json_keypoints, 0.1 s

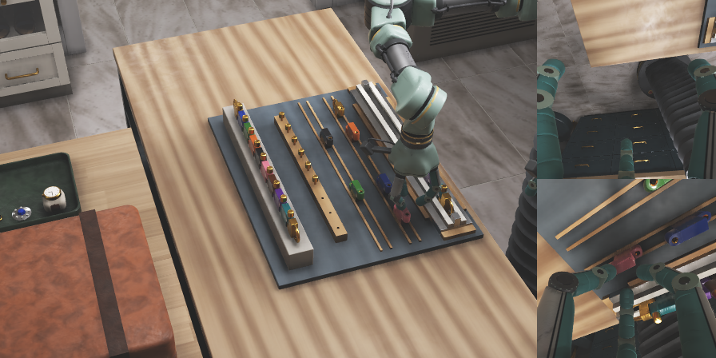R 498 -194 951, 0 0 -100, -99 -14 0, 28, tips 0 -22 146, 19 11 146, -19 11 147. L 519 153 1175, 0 0 -100, 0 -100 0, 142, tips 0 82 147, 71 -41 147, -71 -41 147. Base. Camera 1487 592 2136, -46 -57 -67, -77 64 -2
{"right": {"points": [497.6, -193.9, 1071.2, 521.7, -190.4, 951.3, 474.0, -197.0, 951.2], "thumb": [0.0, -22.3, 146.4], "index": [18.7, 11.2, 146.4], "middle": [-19.0, 11.3, 146.6]}, "left": {"points": [519.6, 153.4, 1295.4, 519.5, 72.3, 1175.4, 519.5, 234.4, 1175.3], "thumb": [0.0, 82.0, 146.6], "index": [71.1, -41.1, 146.5], "middle": [-71.1, -41.0, 146.5]}, "base": [0.0, 0.0, 0.000]}

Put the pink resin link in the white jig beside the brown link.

{"right": {"points": [503.8, -204.4, 1054.9, 527.6, -201.1, 934.9, 480.0, -207.3, 934.9], "thumb": [0.0, -21.5, 146.2], "index": [18.2, 10.4, 146.8], "middle": [-18.8, 11.5, 146.7]}, "left": {"points": [519.6, 153.5, 1295.2, 519.5, 72.4, 1175.2, 519.5, 234.5, 1175.1]}}
